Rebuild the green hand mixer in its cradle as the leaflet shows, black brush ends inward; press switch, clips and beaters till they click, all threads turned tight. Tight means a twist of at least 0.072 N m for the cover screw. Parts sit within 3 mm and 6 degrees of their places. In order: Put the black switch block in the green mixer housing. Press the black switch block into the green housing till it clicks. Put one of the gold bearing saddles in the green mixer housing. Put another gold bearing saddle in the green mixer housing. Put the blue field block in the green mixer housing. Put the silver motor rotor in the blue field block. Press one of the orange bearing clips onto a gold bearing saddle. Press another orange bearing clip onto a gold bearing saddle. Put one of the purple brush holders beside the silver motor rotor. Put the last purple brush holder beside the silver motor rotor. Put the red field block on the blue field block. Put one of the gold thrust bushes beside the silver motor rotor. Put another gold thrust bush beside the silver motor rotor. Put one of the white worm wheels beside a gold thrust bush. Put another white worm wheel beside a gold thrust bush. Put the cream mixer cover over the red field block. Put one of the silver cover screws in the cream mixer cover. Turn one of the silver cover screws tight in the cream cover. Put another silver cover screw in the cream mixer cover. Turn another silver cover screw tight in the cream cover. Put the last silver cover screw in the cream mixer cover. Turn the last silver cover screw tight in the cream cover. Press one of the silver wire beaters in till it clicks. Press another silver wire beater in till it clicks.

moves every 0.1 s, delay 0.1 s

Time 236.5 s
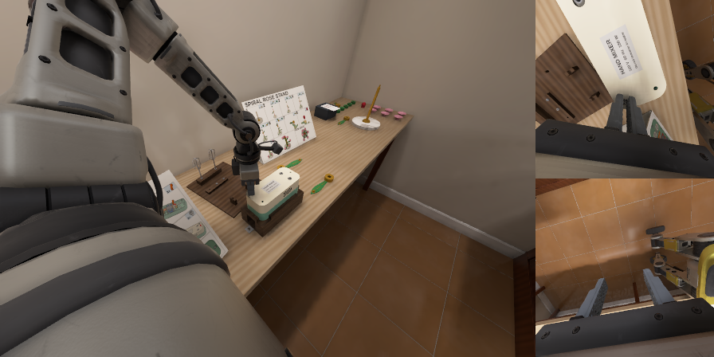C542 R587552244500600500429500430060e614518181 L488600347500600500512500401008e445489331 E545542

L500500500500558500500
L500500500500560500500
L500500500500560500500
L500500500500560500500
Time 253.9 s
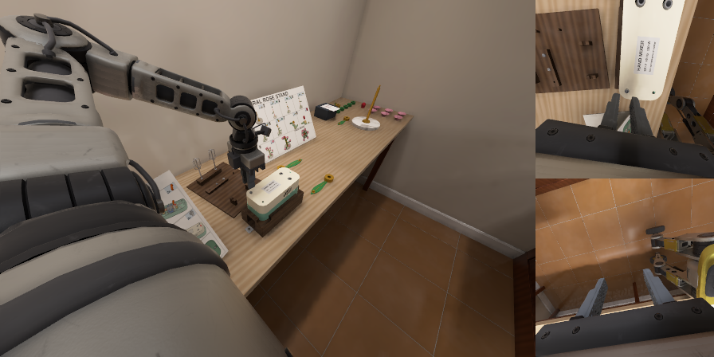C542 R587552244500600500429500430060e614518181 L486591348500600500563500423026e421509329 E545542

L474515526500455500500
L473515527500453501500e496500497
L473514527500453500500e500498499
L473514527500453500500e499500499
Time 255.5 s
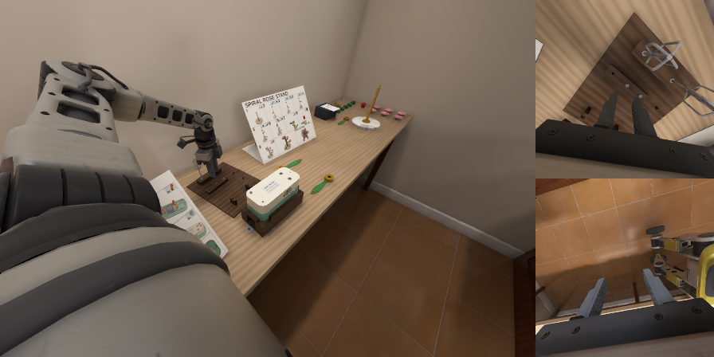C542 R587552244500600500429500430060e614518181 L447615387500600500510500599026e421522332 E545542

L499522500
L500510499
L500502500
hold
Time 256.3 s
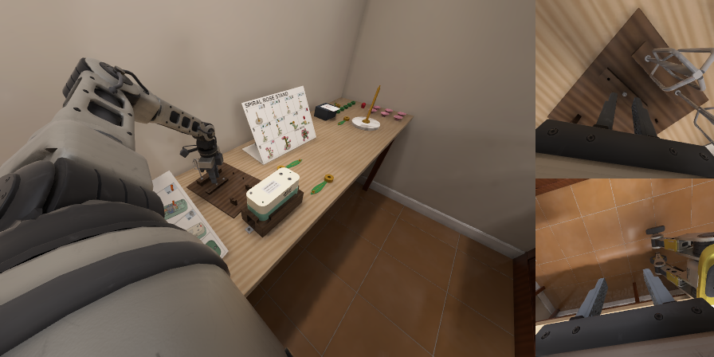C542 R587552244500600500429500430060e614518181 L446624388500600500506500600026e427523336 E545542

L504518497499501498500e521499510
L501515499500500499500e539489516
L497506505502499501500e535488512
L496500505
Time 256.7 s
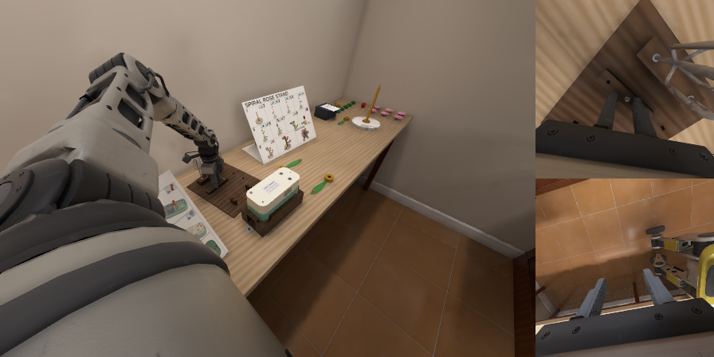C542 R587552244500600500429500430060e614518181 L447630387501600500507500600026e437521340 E545542

hold
hold
L501500500501500500474
hold
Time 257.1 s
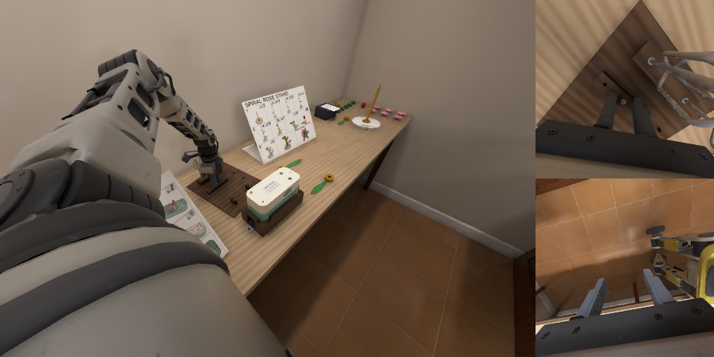C542 R587552244500600500429500430060e614518181 L446630388500600501506499600026e440520341 E545542

L500500500500500500500
hold
hold
hold
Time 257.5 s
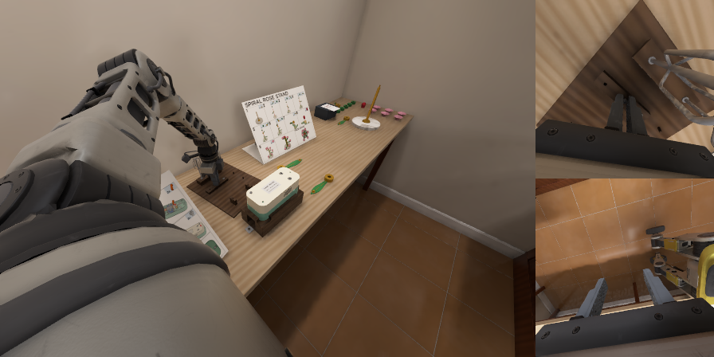C542 R587552244500600500429500430060e614518181 L446630388500600501506499600007e440520341 E545542

hold
L501489498499500500500
L502475498
L504463497500497500500
L506459493500491500500
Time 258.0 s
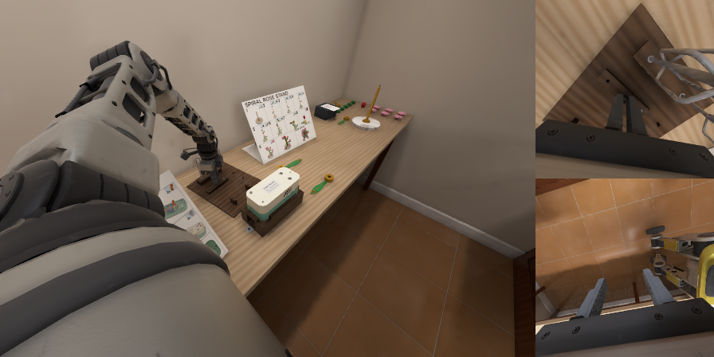C542 R587552244500600500429500430060e614518181 L447625388500600501506499600007e439516340 E545542

L515466485499478500500
L524477476499464500500e527463494
L528483472500458500500e536464494
L529484471500457500500e535468492
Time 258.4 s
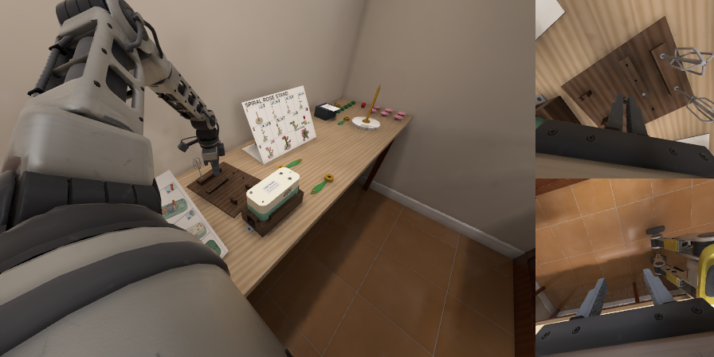C542 R587552244500600500429500430060e614518181 L453610381500600501475500597007e444500336 E545542

L529484471499457500500e527473490
L528485471499456500500e520476488
L529485472500456500500e516478486
L529485472500457499500e514480486
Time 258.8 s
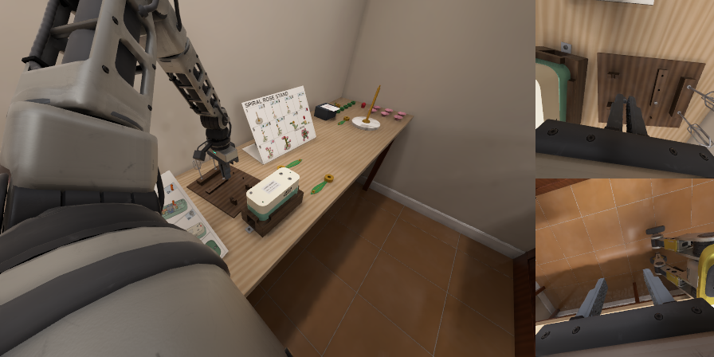C542 R587552244500600500429500430060e614518181 L465604369500600500422499562007e456487332 E545542

L527486473500460499500e505483487
L525487475500462500500e495487489
L524487476499463500500e491490490
L525486476499462500500e491492491
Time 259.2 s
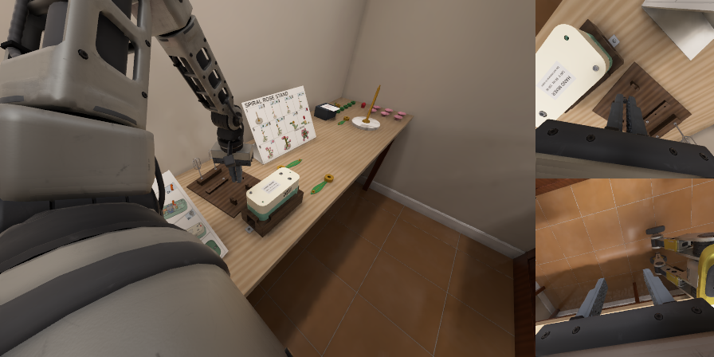C542 R587552244500600500429500430060e614518181 L477598357499600501400499507007e459480326 E545542

L526486475500461500500e492493492
L527486474500460500500e494494494
L527488474500459499500e497496496
L525495476500462499500e501500500
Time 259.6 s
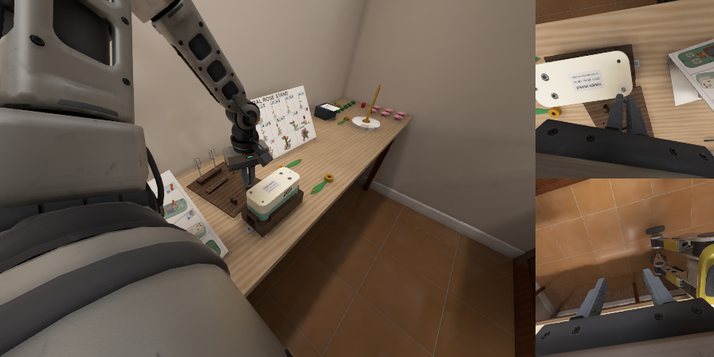C542 R587552244500600500429500430060e614518181 L488591346499600501412499453007e456476322 E545542

L520504480499469500500e505505506
L511515489499482500500e506512512
L504519497e505514514
L501513500e502509509
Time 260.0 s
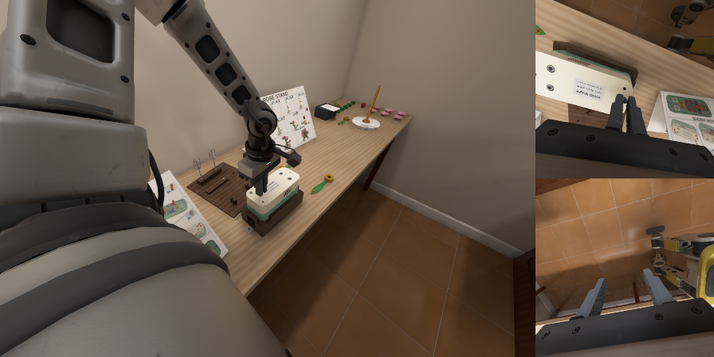C542 R587552244500600500429500430060e614518181 L496593338499600500440499420007e458478324 E545542

L500504500
L500500500500499500500
hold
L500501500
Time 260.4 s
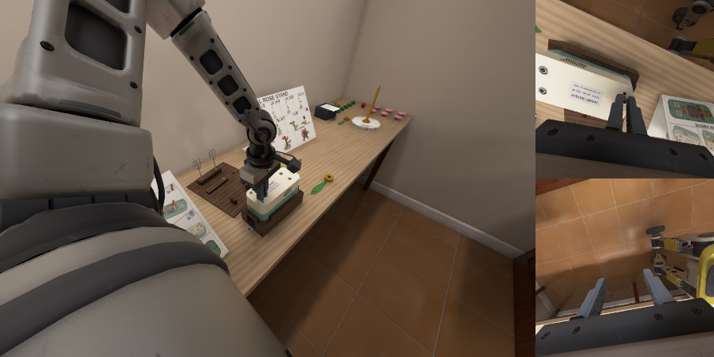C542 R587552244500600500429500430060e614518181 L496596338500600500441500419007e459480327 E545542

L502506499500499500500e503504503
L503510498e505507506
L502511499e504508507
L500509500e502507506
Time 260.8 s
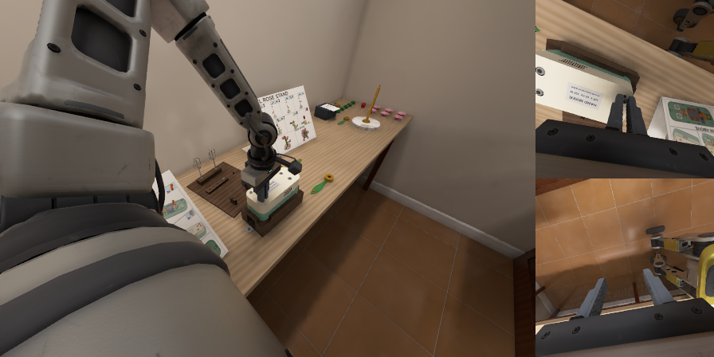C542 R587552244500600500429500430060e614518181 L497598338499600500442500419007e460482328 E545542

hold
hold
hold
hold
L499505501e499505503
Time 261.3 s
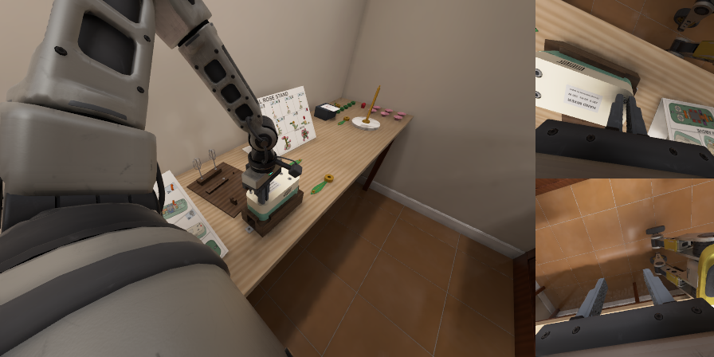C542 R587552244500600500429500430060e614518181 L497599338499600500442500419007e460483329 E545542

Le495507505
hold
L498505500e496506504
L499505499e495507504
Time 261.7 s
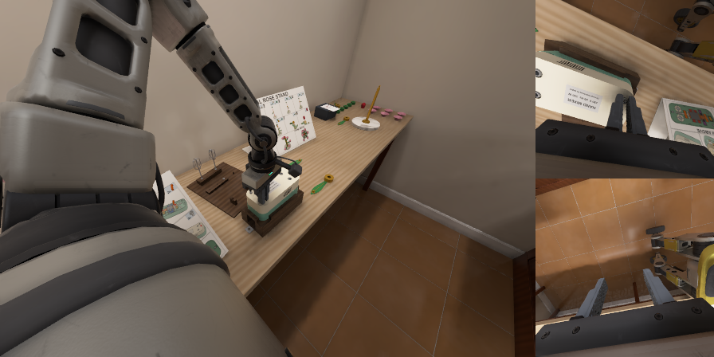C542 R587552244500600500429500430060e614518181 L497599338500600500442500419007e458484330 E545542

Le496507504
L500505499
L501505499e497508505
L501505500e494509506
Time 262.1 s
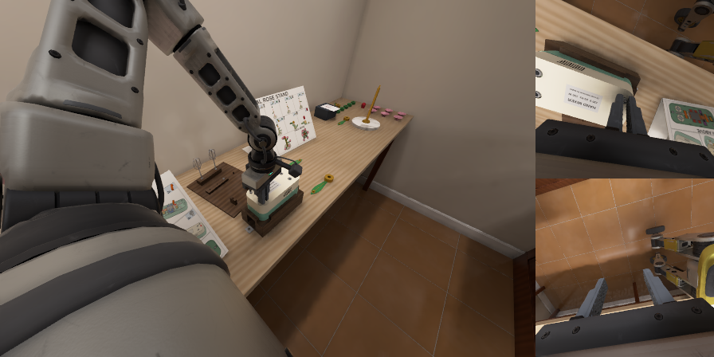C542 R587552244500600500429500430060e614518181 L497599338500600501442500419007e456486331 E545542

L500505501e493509505
L499505502e493509504
Le493508504
L499505501e495508504
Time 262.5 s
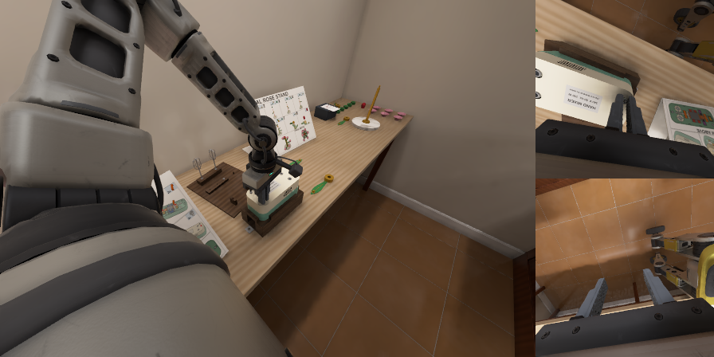C542 R587552244500600500429500430060e614518181 L497599338499600500442500419007e452489332 E545542

L499506500e496507504
hold
hold
L499501500
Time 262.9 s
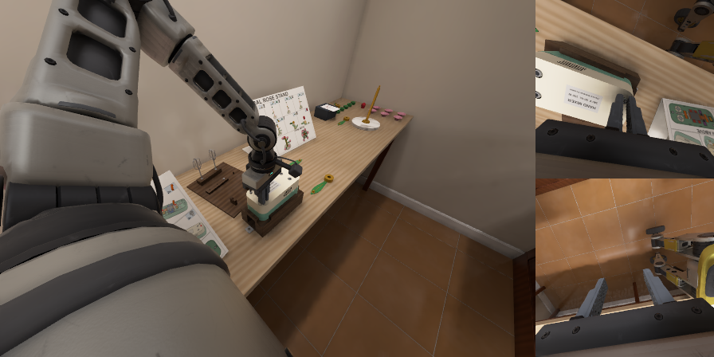C542 R587552244500600500429500430060e614518181 L497599338500600500442500419007e450491333 E545542

L499496500
L499492500
L500490499
L500493500
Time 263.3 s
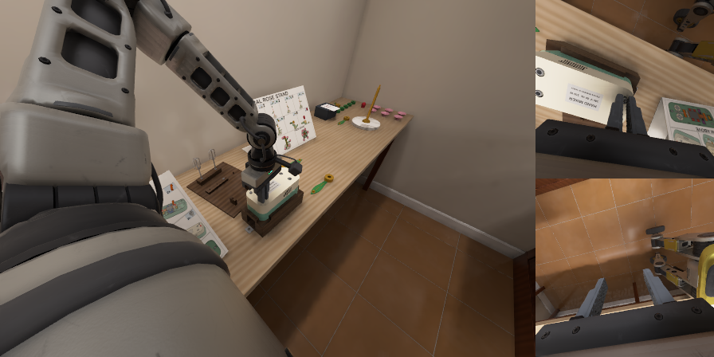C542 R587552244500600500429500430060e614518181 L497598338499600500442500419007e448490332 E545542

hold
L500500500
hold
L500501500
L500505500
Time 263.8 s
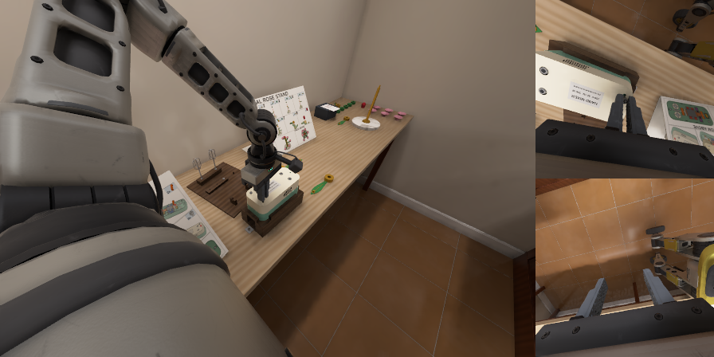C542 R587552244500600500429500430060e614518181 L497596338499600500442500419007e448489331 E545542

L501510500
L501512500
L500510500
L500506500
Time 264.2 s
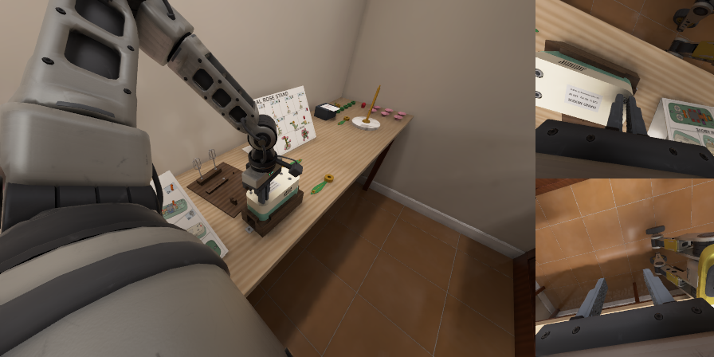C542 R587552244500600500429500430060e614518181 L497599338499600500442500419007e450490333 E545542

hold
hold
L500501500
L500496500
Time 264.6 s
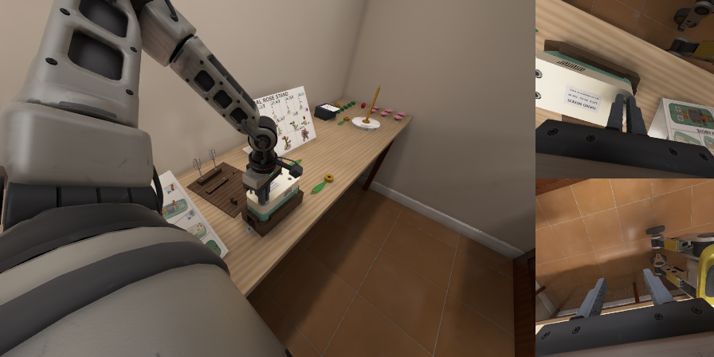C542 R587552244500600500429500430060e614518181 L498599338499600500442500419007e450490333 E545542

L500492500
L500489500
L499493500
hold
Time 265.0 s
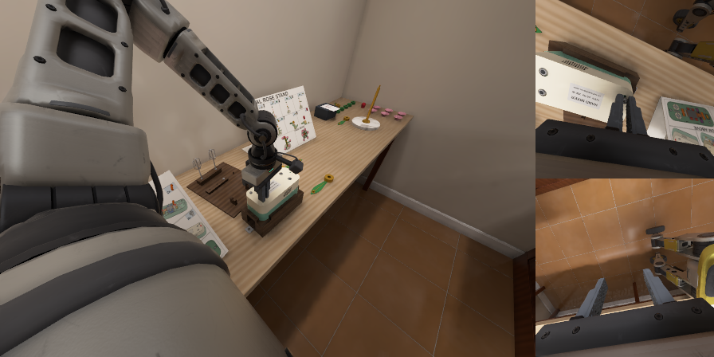C542 R587552244500600500429500430060e614518181 L498596338500600500442500419007e448489332 E545542

hold
hold
L500505500
L500510500
L501512500
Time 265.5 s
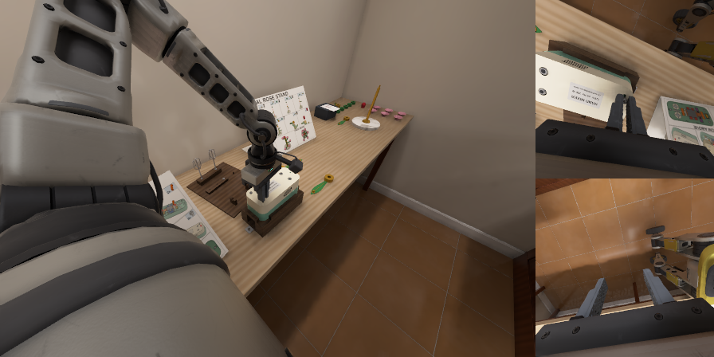C542 R587552244500600500429500430060e614518181 L497597338499600500442500419007e448489332 E545542

L501510501
L500506500
hold
hold
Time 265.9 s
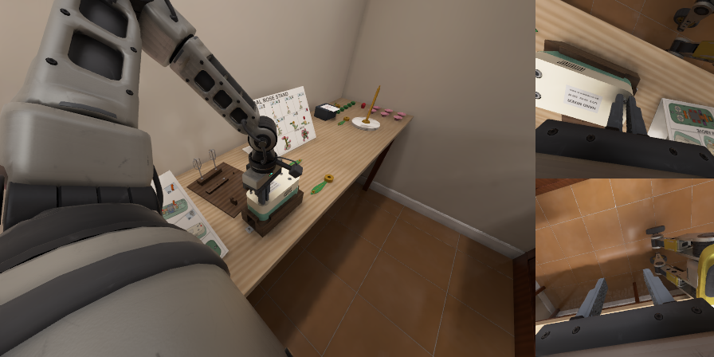C542 R587552244500600500429500430060e614518181 L498599338499600500442500419007e451491333 E545542

L500501501
L500496501
L500492500
L500489499
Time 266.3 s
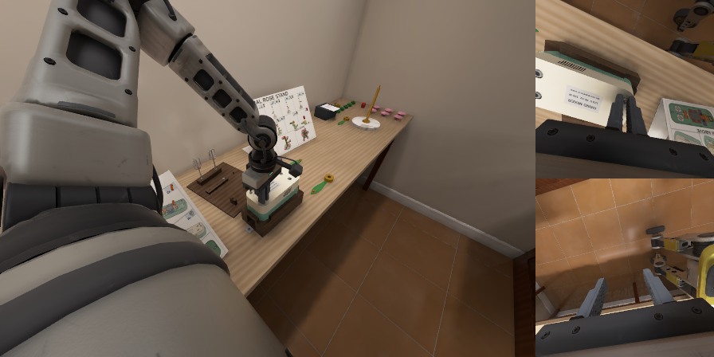C542 R587552244500600500429500430060e614518181 L497599338499600500442500419007e450490332 E545542

hold
L500498500
hold
hold
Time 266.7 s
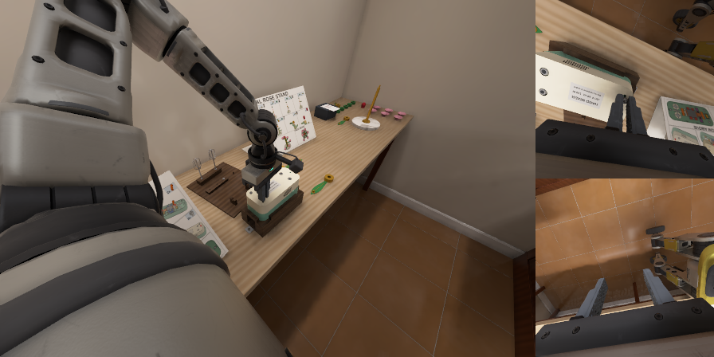C542 R587552244500600500429500430060e614518181 L497596338499600500442500419007e448489331 E545542

L499504501
L498508501
L499509501
L500507501
L500506500
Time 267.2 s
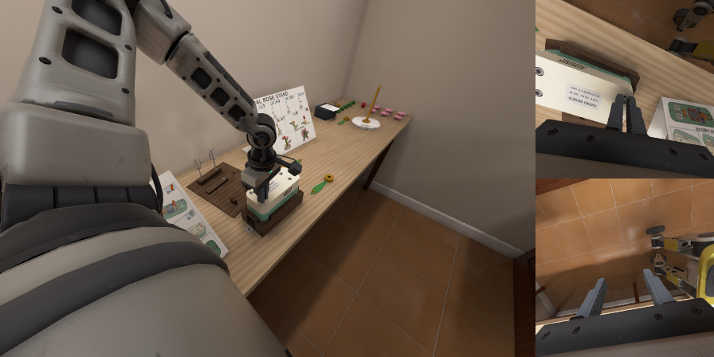C542 R587552244500600500429500430060e614518181 L497599338499600500442499419007e449490332 E545542

L500505500
hold
hold
hold
L500502500500523500500
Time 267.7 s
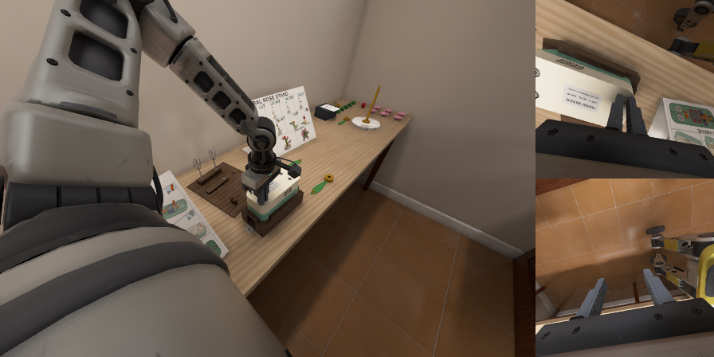C542 R587552244500600500429500430060e614518181 L497600338499600500442500419007e450491333 E545542

L500502500500546500500
L500502500500556500500
L499502500500557500500
L499502500500557500500
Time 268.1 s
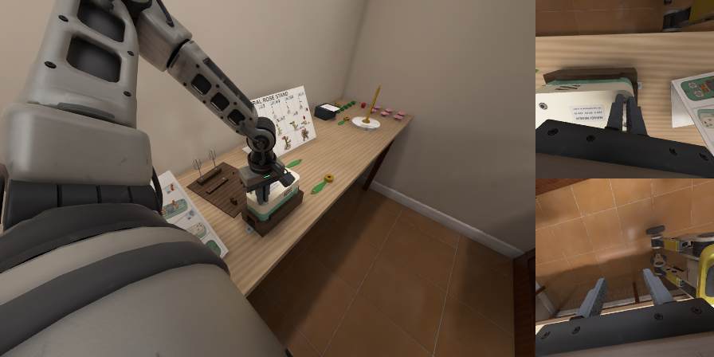C542 R587552244500600500429500430060e614518181 L497600338499600500409499459007e447493334 E545542

L499502500500557500500
L499502501500557500500
L499502501499557500500
L499502501500557500500
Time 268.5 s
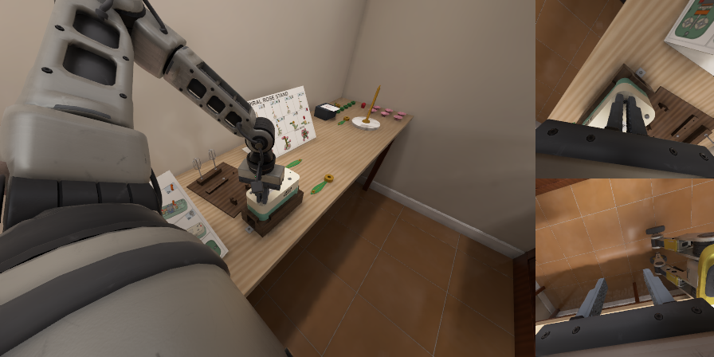C542 R587552244500600500429500430060e614518181 L497600338500600501409499540007e444496334 E545542

L499502501500557500500
L499502501500558500500
L499502502500558500500
L499502502500557500500
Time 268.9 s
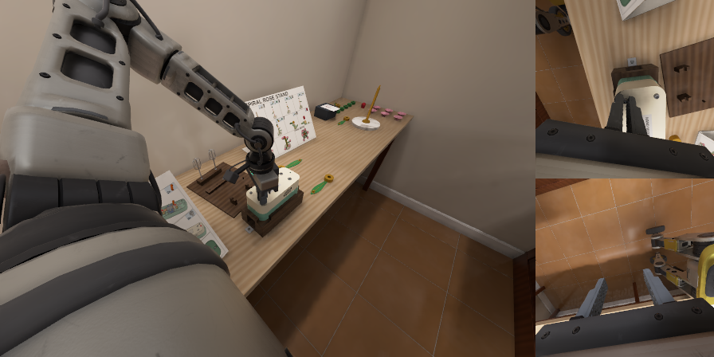C542 R587552244500600500429500430060e614518181 L496600338500600501469500595007e441499335 E545542

L499502502500557500500
L500502502500557500500
L500502502500557500500
L500502502500557500500
